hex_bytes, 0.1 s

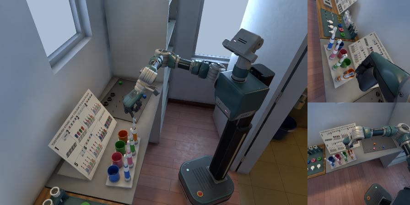R -92 744 740, 0 100 0, -83 0 -56, 0, tips 22 45 81, 17 51 125, 6 43 74, -10 40 67, -22 38 60. Base. Camera 1002, 2 66 75, 100 -2 0

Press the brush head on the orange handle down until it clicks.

7FE7FF83B800800800FFF8008008008007F37FF800800800800800800800800800800800800
